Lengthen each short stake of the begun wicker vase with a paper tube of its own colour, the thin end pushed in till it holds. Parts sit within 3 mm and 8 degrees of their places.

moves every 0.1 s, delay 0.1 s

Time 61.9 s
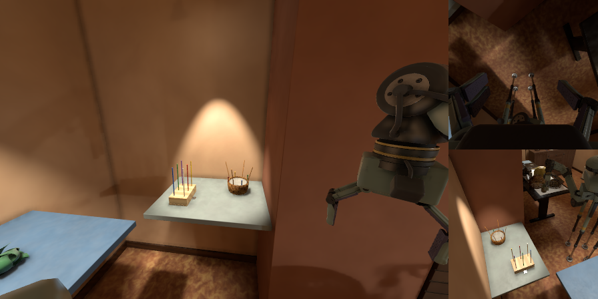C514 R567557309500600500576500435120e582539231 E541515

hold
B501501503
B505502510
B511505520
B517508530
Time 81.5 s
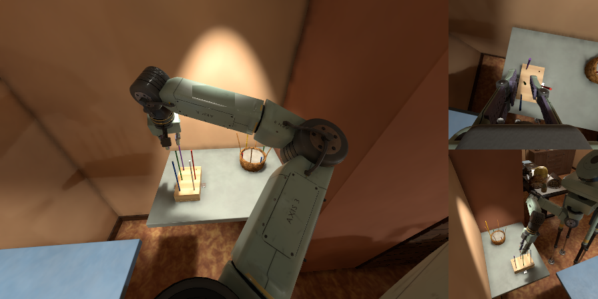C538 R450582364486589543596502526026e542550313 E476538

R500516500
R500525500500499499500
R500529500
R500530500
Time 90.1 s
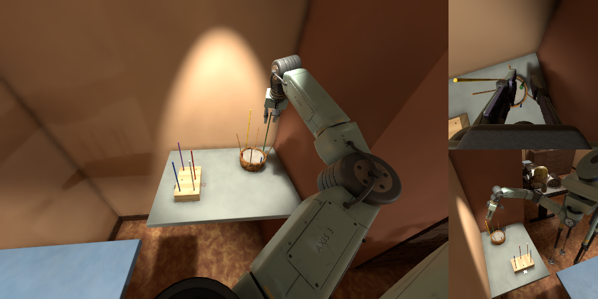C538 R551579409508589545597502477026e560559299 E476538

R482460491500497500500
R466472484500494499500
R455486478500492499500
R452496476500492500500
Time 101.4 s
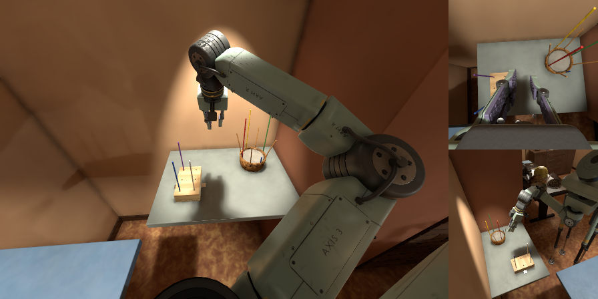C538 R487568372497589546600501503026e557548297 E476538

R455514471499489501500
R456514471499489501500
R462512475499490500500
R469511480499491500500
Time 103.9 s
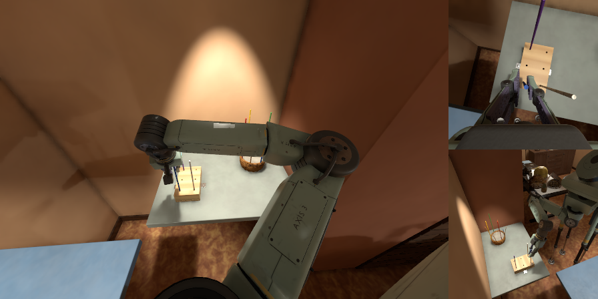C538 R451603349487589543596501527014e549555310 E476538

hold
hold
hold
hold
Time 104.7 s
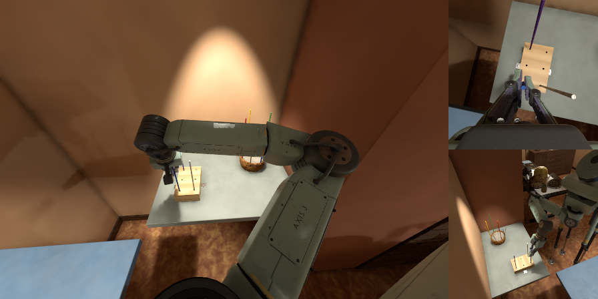C538 R451603349487589543596501527004e549555310 E476538

hold
R500489500
R500477501
R500463501
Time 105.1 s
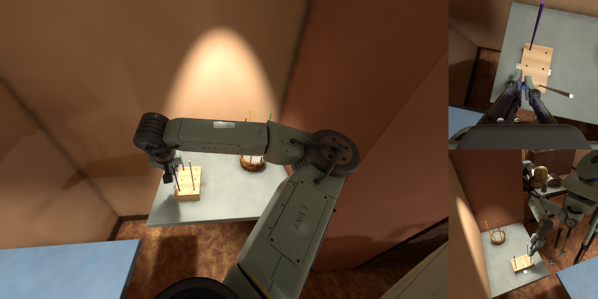C538 R451598349487589544596501527003e548553309 E476538

R501456501
R505450503
R513450507
R526460514499504500500
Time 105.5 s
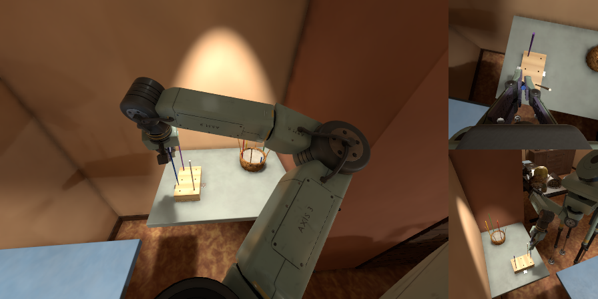C538 R453582350487589543596501527003e547548308 E476538

R538473521500507500500
R545482525500509500500
R549483527500509500500
R549482527500509500500
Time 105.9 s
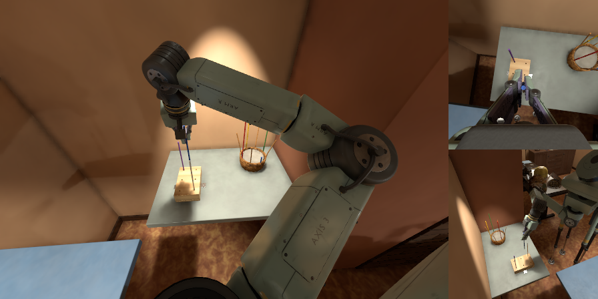C538 R468570358490589544598502518003e552547302 E476538

R550482527501509499500
R549482526501508499500
R550482527500508499500
R550482527500509500500
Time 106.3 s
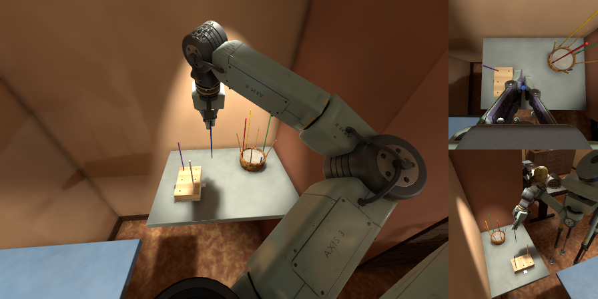C538 R489563370496589545600502506003e558547296 E476538

R549483527501509500500
R550484526501510500500
R551485524501511499500
R554488520501510499500
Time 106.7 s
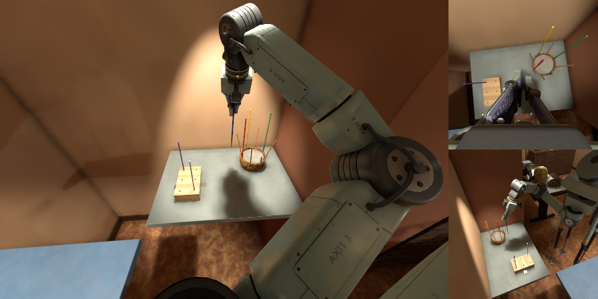C538 R512555382502589545600502491003e559546293 E476538

R555493514501508499500
R558500510500508500500
R556508507500509500500
R542524504
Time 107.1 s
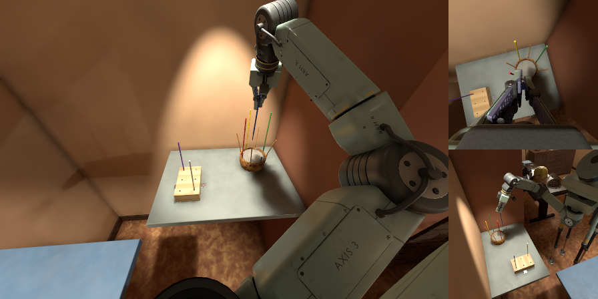C538 R535555386507589544598502479003e562547289 E476538

R529537502501503499500
R513538501
R504531500
R499516499
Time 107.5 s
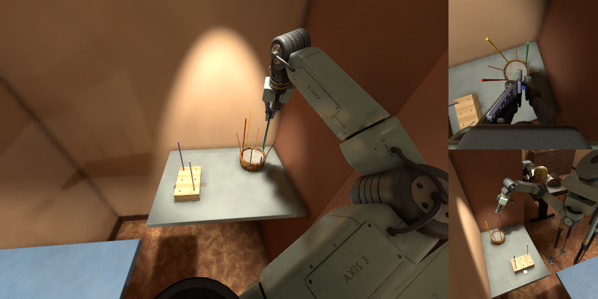C538 R543568387509589545597502477003e568555285 E476538

R499506500
R500500500
hold
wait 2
R501507499
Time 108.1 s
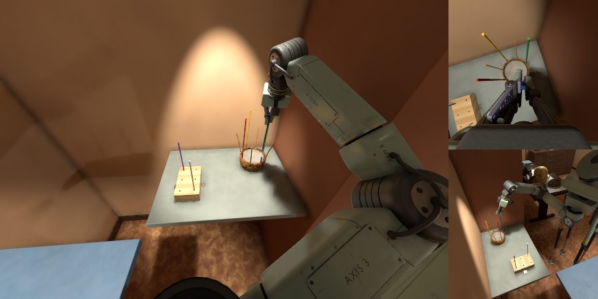C538 R543570387509589545597502477003e568556285 E476538

R502515499
R503520499
R502518499
R501516499
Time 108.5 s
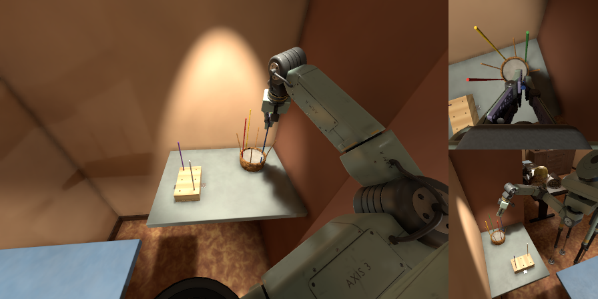C538 R544577386509589545597502477003e570560283 E476538

R500512500
R500511500
R500510500
R501508500
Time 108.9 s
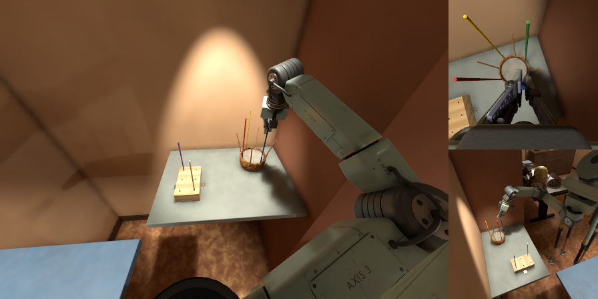C538 R544581386509589545597502477003e571562283 E476538

R501507500
R500506500
R500506500
hold
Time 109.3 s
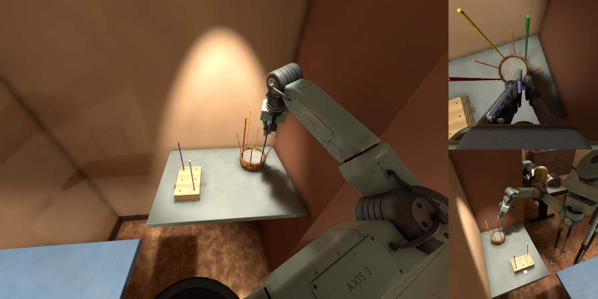C538 R544583386509589545597502477003e572563283 E476538

hold
R500502500499500500500
R500499500
hold
hold
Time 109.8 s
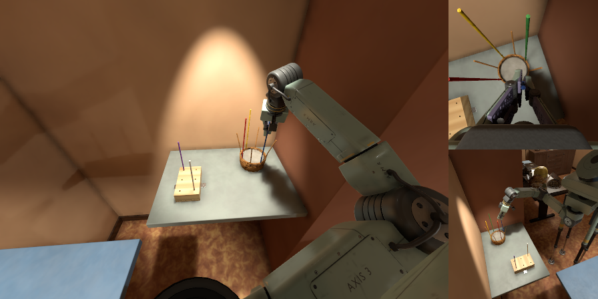C538 R544583386509589545597502477003e572563282 E476538

hold
R500498500500500500520
hold
hold
hold
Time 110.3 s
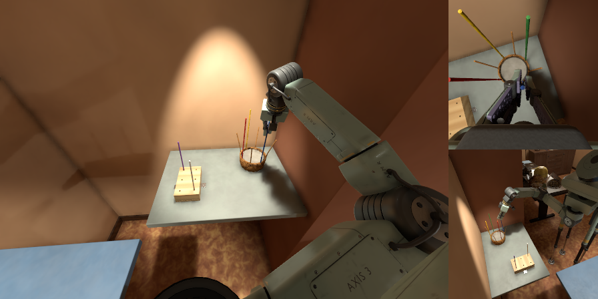C538 R544582386509589545597502477009e571563282 E476538

R500501500
hold
hold
hold
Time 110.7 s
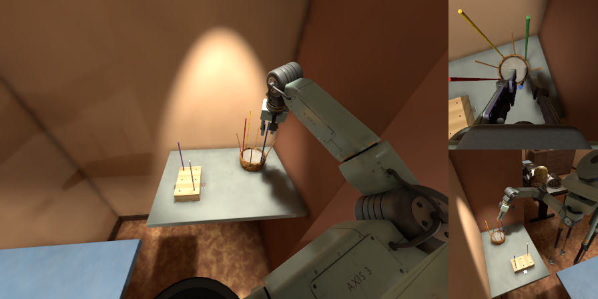C538 R544583386509589545597502477026e571563282 E476538

R500491500
R500479500
R500464500
R498455498500500500534
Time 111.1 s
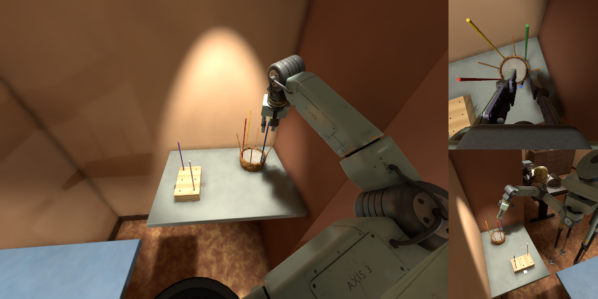C538 R544577386509589545597502477026e571561283 E476538

R489454491e489477506
R478462482
R469477474
R463488468
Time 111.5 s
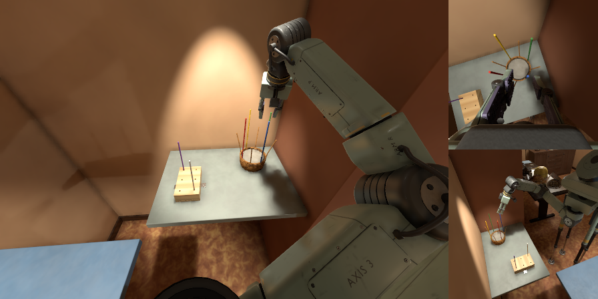C538 R536559380509589545597502477045e567550283 E476538

R460496467
R461497468
R469498474
R478498481
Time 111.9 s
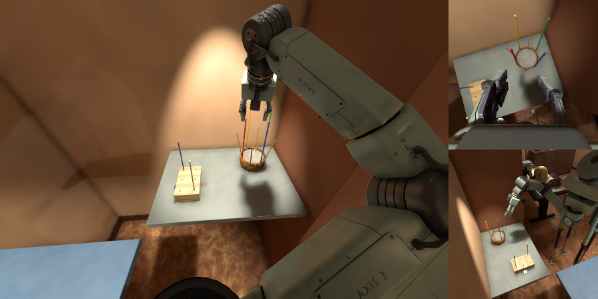C538 R521557367510589545597501477060e567547280 E476538

R489500490
hold
hold
hold
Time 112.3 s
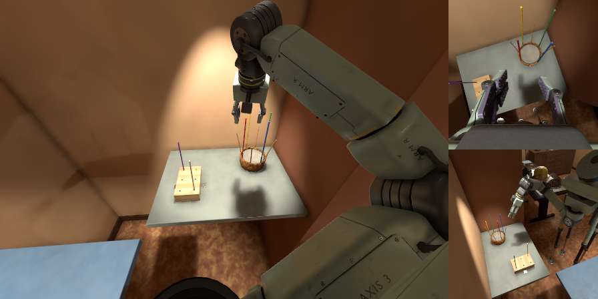C538 R518557364509589545597502477060e567546279 E476538

hold
hold
hold
hold
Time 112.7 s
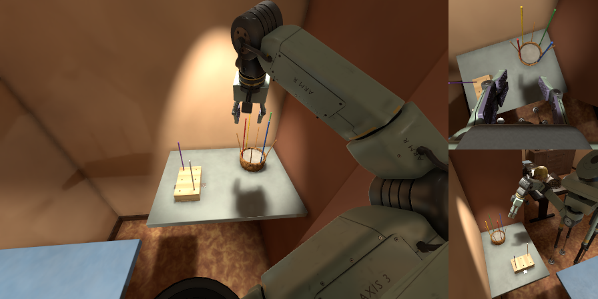C538 R518557365509589545597502477060e567546279 E476538

hold
hold
hold
hold
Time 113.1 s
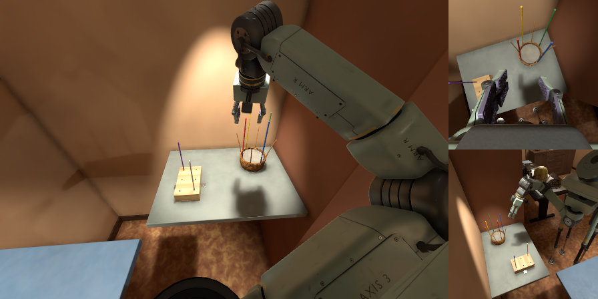C538 R518557365509589545597502477060e567547279 E476538

done
